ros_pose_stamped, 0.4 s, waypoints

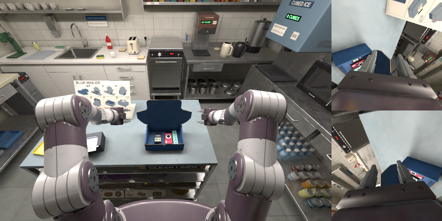R 595 -215 1070, 67 33 -67, -71 -1 -71, 55. L 585 233 1088, 67 -32 -67, 71 1 71, 55. Base. Head 0 43. Camera 26 1 1663, 72 0 -69, 0 -100 0
right_pose: {position: {x: 0.5950, y: -0.2155, z: 1.0701}, orientation: {x: -0.693, y: 0.596, z: -0.161, w: 0.373}}
right_gripper: {position: 0.0554}
left_pose: {position: {x: 0.5853, y: 0.2331, z: 1.0877}, orientation: {x: 0.685, y: 0.604, z: 0.159, w: 0.376}}
left_gripper: {position: 0.0549}
base: {forward: 0.0000, left: 0.0000, turn_left: 0.000}
head: {pan: 0.000, tilt: 0.758}

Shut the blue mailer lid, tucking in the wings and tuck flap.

right_pose: {position: {x: 0.6573, y: -0.1968, z: 1.0855}, orientation: {x: -0.693, y: 0.592, z: -0.161, w: 0.379}}
left_pose: {position: {x: 0.6508, y: 0.2179, z: 1.0778}, orientation: {x: 0.683, y: 0.603, z: 0.159, w: 0.381}}
